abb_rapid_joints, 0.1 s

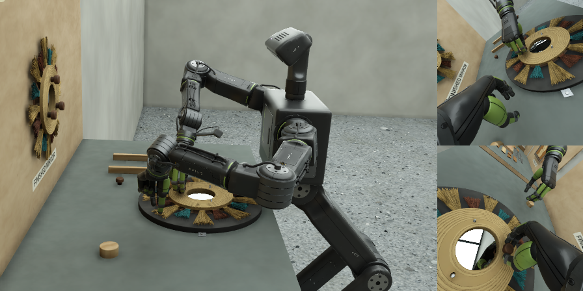R joints 106 25 -112 119 76 -36 32, 366 44 902, 0 0 -100, 33 95 0, 19, tips 14 30 123, 24 65 125, 5 65 124, -10 41 57, -21 41 52. L joints 82 72 -76 103 115 -70 -47, 431 278 942, 0 0 -100, -27 96 0, 34, tips 15 -22 125, 24 -71 125, 6 -71 125, -10 -40 66, -21 -39 60. Torso joints 363. Base. Camera 382 1677 1580, -7 -95 -31, -100 6 6
T_ROB_R: MoveAbsJ [106.3,24.9,-112.2,119.2,75.9,-36.3,31.9], vmax, fine, tool0;
T_ROB_R: g_MoveTo 19.5;
T_ROB_R: Set_thumb [13.7,30.3,123.3];
T_ROB_R: Set_index [23.8,65.0,124.9];
T_ROB_R: Set_middle [5.5,64.6,124.4];
T_ROB_R: Set_ring [-9.9,41.3,56.9];
T_ROB_R: Set_little [-21.5,40.9,51.9];
T_ROB_L: MoveAbsJ [81.5,71.7,-76.4,103.1,115.1,-69.6,-47.0], vmax, fine, tool0;
T_ROB_L: g_MoveTo 33.9;
T_ROB_L: Set_thumb [14.9,-22.2,124.7];
T_ROB_L: Set_index [23.6,-71.3,125.2];
T_ROB_L: Set_middle [6.4,-71.0,125.4];
T_ROB_L: Set_ring [-9.8,-40.1,66.0];
T_ROB_L: Set_little [-21.4,-39.1,59.7];
Set_torso [363.0];
Set_base [0.0,0.0,0.0];

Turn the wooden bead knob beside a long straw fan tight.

T_ROB_R: MoveAbsJ [98.9,24.6,-103.8,123.7,59.4,-53.5,58.3], vmax, fine, tool0;
T_ROB_R: g_MoveTo 4.7;
T_ROB_R: Set_thumb [16.0,43.2,119.4];
T_ROB_R: Set_index [22.4,58.0,123.0];
T_ROB_R: Set_middle [5.6,58.8,122.2];
T_ROB_R: Set_ring [-10.0,41.4,56.6];
T_ROB_R: Set_little [-21.1,40.8,51.9];
T_ROB_L: MoveAbsJ [81.5,71.7,-76.3,103.2,115.2,-69.6,-47.0], vmax, fine, tool0;
T_ROB_L: g_MoveTo 34.0;
T_ROB_L: Set_thumb [15.0,-22.3,124.7];
T_ROB_L: Set_index [23.8,-70.7,125.2];
T_ROB_L: Set_middle [6.5,-71.2,125.4];
T_ROB_L: Set_ring [-9.8,-40.1,66.1];
T_ROB_L: Set_little [-21.2,-39.2,60.0];
